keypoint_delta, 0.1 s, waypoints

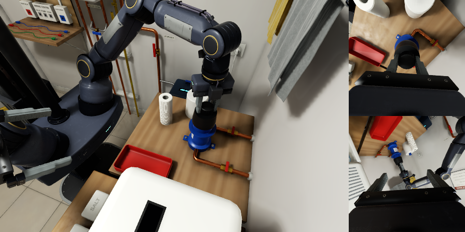R -242 304 209, 66 43 62, -53 -32 79, 110. L 110 412 399, 0 100 0, 99 0 16, 43. Camera 615, 1 75 66, 100 -2 0

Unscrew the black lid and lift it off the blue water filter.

R500500500501500500501501500 L502500499470499527528499472
